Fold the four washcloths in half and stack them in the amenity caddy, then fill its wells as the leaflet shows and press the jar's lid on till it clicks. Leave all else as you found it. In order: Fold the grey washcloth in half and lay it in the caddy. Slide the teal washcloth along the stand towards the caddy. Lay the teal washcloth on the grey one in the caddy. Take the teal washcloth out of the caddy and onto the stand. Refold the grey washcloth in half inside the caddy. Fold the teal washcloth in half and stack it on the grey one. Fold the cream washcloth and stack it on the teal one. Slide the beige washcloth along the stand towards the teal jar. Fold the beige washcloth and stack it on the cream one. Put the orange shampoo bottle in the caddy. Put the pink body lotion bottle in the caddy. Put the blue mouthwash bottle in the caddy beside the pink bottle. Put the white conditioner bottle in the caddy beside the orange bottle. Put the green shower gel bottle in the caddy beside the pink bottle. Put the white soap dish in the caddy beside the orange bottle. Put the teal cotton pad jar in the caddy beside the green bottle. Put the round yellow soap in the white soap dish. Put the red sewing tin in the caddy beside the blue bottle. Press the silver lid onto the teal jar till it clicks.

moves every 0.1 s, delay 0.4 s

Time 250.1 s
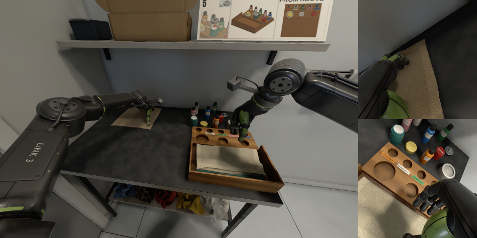C535 R551572329490595470506531595047t515516625i521578626m504578625r488578622l473580609e614540276 L452611407500600502504502400096t517537606i521370607m504369608r487369604l469376584e422544314 E508535

R490502508505497499500 L536503492t505499501
R490502508506498499500 L536503491
R489502508506498500500 L535502491t506500501
R490501508505498500500 L535502491t506500500m503503501
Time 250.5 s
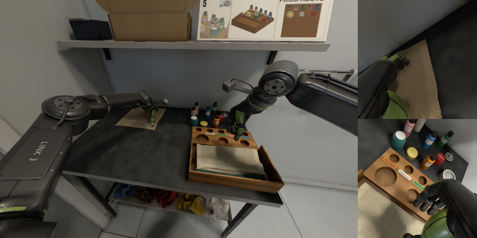C535 R547573332491597476503525597047t515516625i521578626m504578625r488578622l473580609e612541278 L462611405500600501504501400096t514536606i521370607m504369608r487369604l469376584e427542315 E508535

R490501508505498500500 L535502492
R489502508506497500500 L535502492
R489502507506497499500 L534502492
R491501506505498499500 L532502492e521507503
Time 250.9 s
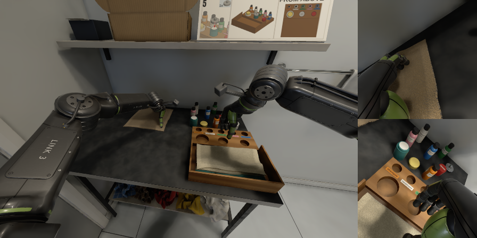C535 R542574337493598483500517599047t515516625i521578626m504578625r488578622l473580609e609541281 L476611402500600501504501400096t514536606i521370607m504369608r487369604l469376584e435541317 E508535

R492501506504498500500 L527502492t504500500e516508502
R493501505503499500500 L521502493
R495500503502499500500 L515502495
L510502496
